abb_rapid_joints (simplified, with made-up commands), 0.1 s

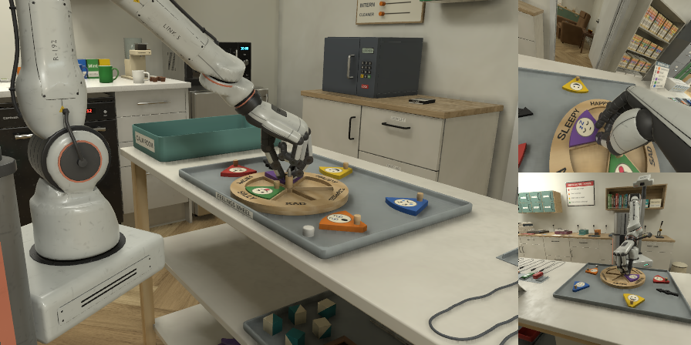R joints 24 -9 137 -58 24 82, 495 -234 56, 21 5 -98, 44 -89 5, 3, tips 21 52 177, 34 78 178, 8 77 178, -14 59 84, -31 58 76. Torso joints 376. Base. Camera -505 -677 366, 85 44 -28, 46 -89 1
MoveAbsJ [24.2,-8.8,136.9,-58.4,23.7,82.1], v10, fine, tool0;
g_MoveTo 3.5;
Set_thumb [21.0,52.5,176.5];
Set_index [34.2,77.9,177.9];
Set_middle [8.5,76.6,177.8];
Set_ring [-14.0,59.2,83.8];
Set_little [-30.6,58.0,76.0];
Set_torso [375.8];
Set_base [0.0,0.0,0.0];

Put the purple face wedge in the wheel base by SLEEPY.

MoveAbsJ [23.5,-8.5,136.4,-60.2,26.1,81.7], v80, fine, tool0;
g_MoveTo 0.0;
Set_thumb [20.3,55.6,175.4];
Set_index [33.6,76.0,177.1];
Set_middle [8.9,73.8,176.5];
Set_ring [-14.2,59.6,83.2];
Set_little [-30.1,58.0,75.7];
